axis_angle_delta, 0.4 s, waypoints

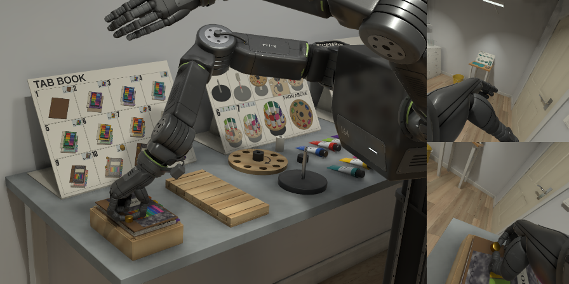R 613 -50 59, -1 1 -100, 100 -2 -1, 2, tips 14 27 90, 15 48 91, 6 37 60, -8 34 53, -18 33 48. L 627 47 490, 66 -54 -53, -63 -77 0, 81, tips 13 10 103, 18 -89 104, 3 -90 105, -11 -90 102, -24 -88 86. Base. Camera 791 1031 643, -29 -89 -35, -95 30 4

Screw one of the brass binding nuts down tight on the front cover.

right position: -0.1 0.2 0.1; rotation: -0.02 -0.02 -1.00 24.4; gripper: 0.0; thumb: 0.4 2.1 -1.3; index: 0.4 -1.7 -1.2; middle: 0.0 0.0 -0.4; ring: 0.0 0.0 -0.3; little: 0.1 0.1 -0.3
left position: 0.0 0.1 0.0; rotation: -0.73 -0.66 -0.19 0.1
base: 0.0 0.0 0.0
